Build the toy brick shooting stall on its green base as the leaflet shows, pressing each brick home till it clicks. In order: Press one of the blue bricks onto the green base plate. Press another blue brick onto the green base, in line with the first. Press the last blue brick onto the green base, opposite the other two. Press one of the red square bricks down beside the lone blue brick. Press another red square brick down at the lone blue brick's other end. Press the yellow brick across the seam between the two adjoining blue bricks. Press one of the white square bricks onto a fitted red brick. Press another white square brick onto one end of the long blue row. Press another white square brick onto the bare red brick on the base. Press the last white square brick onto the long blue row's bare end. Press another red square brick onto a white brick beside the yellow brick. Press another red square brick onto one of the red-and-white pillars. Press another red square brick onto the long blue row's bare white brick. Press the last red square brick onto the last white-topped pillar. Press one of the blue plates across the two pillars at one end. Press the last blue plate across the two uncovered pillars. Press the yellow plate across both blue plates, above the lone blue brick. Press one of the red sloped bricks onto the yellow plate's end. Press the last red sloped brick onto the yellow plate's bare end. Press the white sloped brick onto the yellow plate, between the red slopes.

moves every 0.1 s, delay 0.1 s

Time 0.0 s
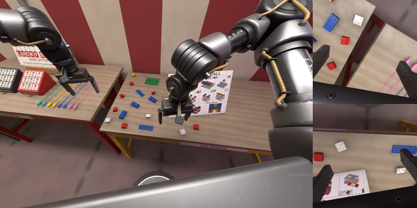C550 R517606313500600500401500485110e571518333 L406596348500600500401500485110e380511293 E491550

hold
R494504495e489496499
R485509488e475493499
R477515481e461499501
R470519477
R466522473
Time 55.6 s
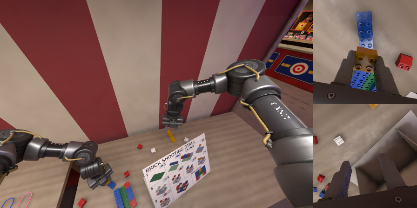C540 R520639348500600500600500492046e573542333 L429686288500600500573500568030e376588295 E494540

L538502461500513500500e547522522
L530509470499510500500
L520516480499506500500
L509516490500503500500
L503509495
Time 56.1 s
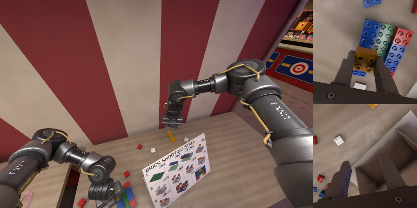C540 R520638348500600500600500492046e572541333 L444691273500600500584500554030e392599301 E494540

hold
hold
hold
L501509501
L502517501
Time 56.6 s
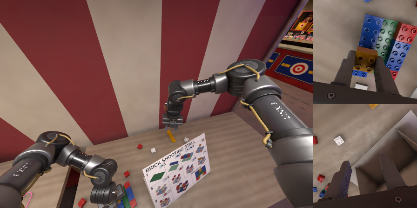C540 R520638348500600500600500492046e572541333 L444691272500600500584500554030e393600300 E494540

L501516500
L501509500
L500505500
L500505500
L500508500
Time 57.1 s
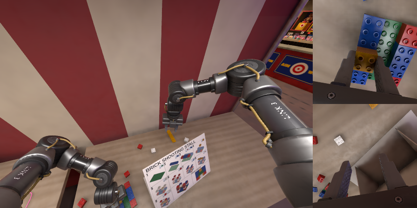C540 R520638348500600500600500492046e572541333 L445697273500600500584500554030e392603298 E494540

L500511500
L500505500500500500500
L500501500
hold
hold
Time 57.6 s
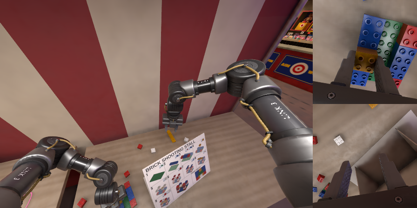C540 R520639348500600500600500492046e573541333 L445698273500600500584500554030e392604297 E494540

hold
L500500500500500500516
hold
hold
hold
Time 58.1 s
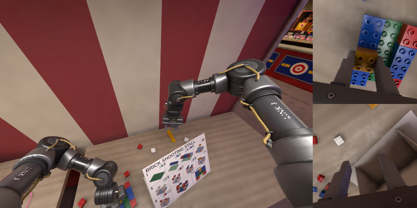C540 R520638348500600500600500492046e573541333 L445698273500600500584500554044e392604297 E494540

L499498499
L498487496
L495476493
L488475484
L481482474
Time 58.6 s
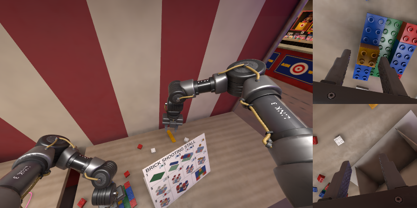C540 R520638348500600500600500492046e573541333 L444692271500600500584500554046e391600299 E494540

L476493468
L475500466
L474505465e464515461
L475506466e458514452
L475507466e453508444
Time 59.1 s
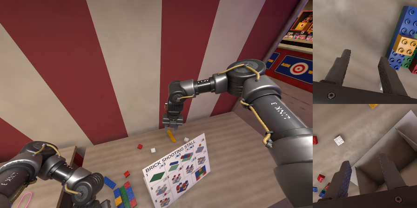C540 R520639348500600500600500492046e573542333 L431690254500600500584500554046e376606283 E494540

L476507466500501500500e449501436
L477506467500503499500
L478505468500505499500
L479504469501507500500
L480503468501507500500
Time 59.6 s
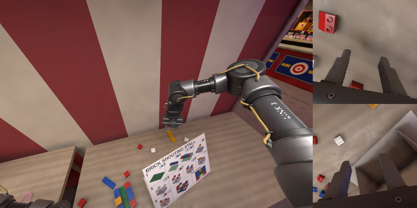C540 R520638348500600500600500492046e573541333 L418694234500600499588500548046e353602246 E494540

L482500467501506499500
L485497465501505499500
L485493466501504499500
L482488469
L482491476
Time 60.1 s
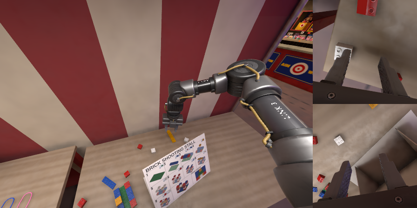C540 R520638348500600500600500492046e573542333 L409691216500600499591500541046e346593219 E494540

L484498483501500500500
L490502491
L496502497
hold
L500500500
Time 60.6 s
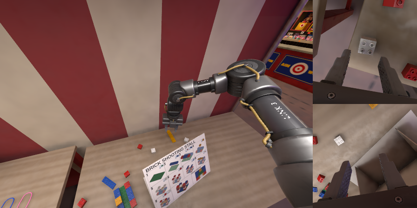C540 R520639348500600500600500492046e573542333 L404691211500600500591500541046e345589216 E494540

hold
L495492500500499501500
L489481501500498501500
L485473501499497501500
L485472501499497502500
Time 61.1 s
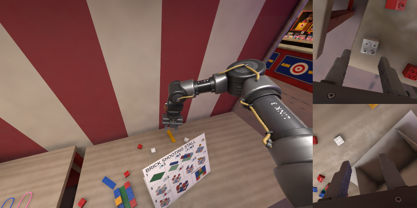C540 R520639348500600500600500492046e573542333 L401686211499600499590501543046e342581215 E494540

L490480501
L496491500
hold
hold
hold
L500500502
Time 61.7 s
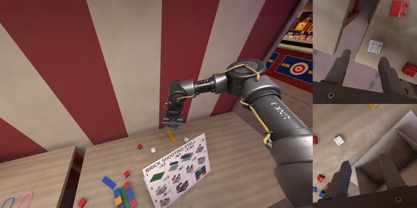C540 R520639348500600500600500492046e573541333 L398679212498600499590503545046e341576215 E494540

L502500505501500499500
L503500509502500498500
L504501513502501497500
L505501518503501497500e498498509
L506501521503502496500
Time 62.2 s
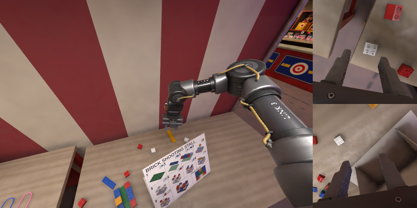C540 R520638348500600500600500492046e573542333 L399679216501600501590499544046e340575217 E494540

L507500524503502495500
L506499525503503495500
L505498526503503495500
L504497526503503496500e498494510
L501495526502503496500e498491510
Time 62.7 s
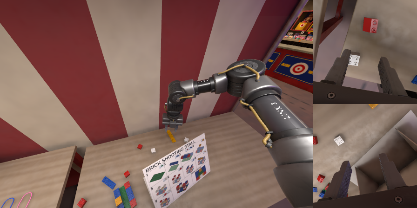C540 R520638348500600500600500492046e573541333 L402679230510599507591488539046e339572221 E494540

L499494526501502497500e498491509
L495493523500502498500e498490506
L493493521500502499500e498491505
L490491520499502500500e499491505
L487490518498501501500
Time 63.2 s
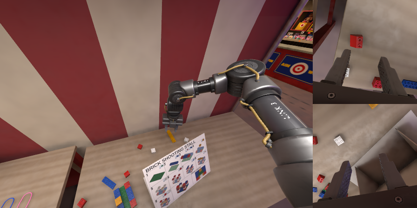C540 R520639348500600500600500492046e573541333 L399675242513599507592485535046e338567224 E494540

L484490517498500502500
L482490515497499503500
L482489513497499504500
L481488511497498505500
L482488509498498505500
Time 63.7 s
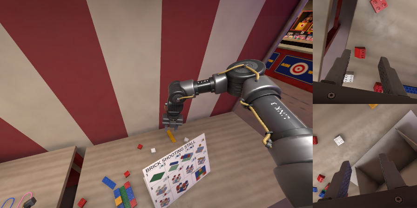C540 R520639348500600500600500492046e573542333 L390669250508600503592492537046e338563224 E494540

L483489508498498504500
L485491506498498504500
L486492505498498504500
L490494504499498503500
L493496503499499502500
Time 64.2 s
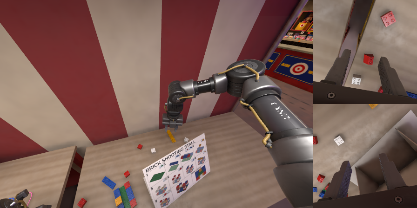C540 R520639348500600500600500492046e573542333 L383665253502600500591498540046e338561224 E494540

L496498501
hold
hold
hold
B498500505
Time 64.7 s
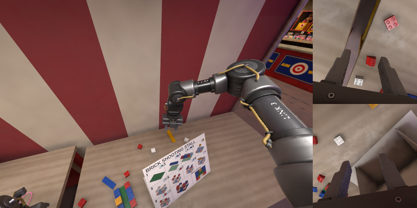C540 R520639348500600500600500492046e573542333 L381664253500600500591500541046e338561224 E494540

B492500517
B485500534
R498498497 L499499496501499500500 B478499551
B472498564
B468498572
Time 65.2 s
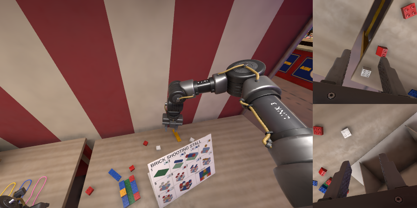C540 R520639347500600500600500492046e572542332 L381664253500600500591500542046e338561223 E494540

R499499498 B467498574
B467498574
B469498571
B473498562
R501500500 B478498550
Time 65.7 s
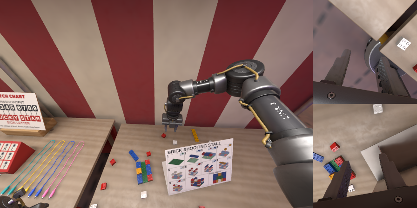C540 R519639348500600500600500492046e572542333 L381664253500600500591500542046e338561224 E494540

B484499535
R502501502 L501500502 B492499517
hold
R504502503 L502500505
L501500503
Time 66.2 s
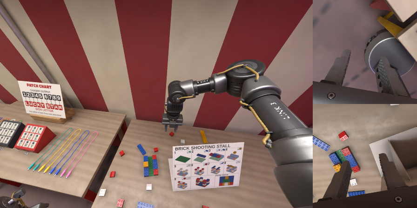C540 R520639347500600500600500492046e572542332 L381664253500600500591500542046e337561223 E494540

hold
hold
hold
hold
R501501502
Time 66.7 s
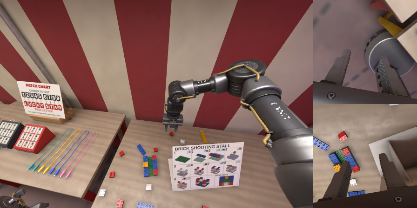C540 R520639348500600500600500492046e573542333 L381664254500600500591500542046e338561224 E494540

hold
hold
R507510503500501500500 L509506506500503500500 B500500500
R514521507 L518513514500507500500
R522533512500502500500 L528519523500510500500
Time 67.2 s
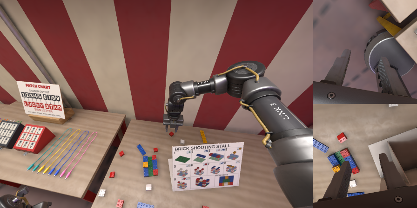C540 R524644350500600500600500491046e575545334 L386668258500600500593500536046e339565231 E494540

R525538515500503500500 L532521527500511500500
R527541516500503500500 L535523528500512500500
R527540515500503500500 L535523528500512500500
R527541514500503500500 L535524528500513500500
R527541514501504500500 L535524527500513500500
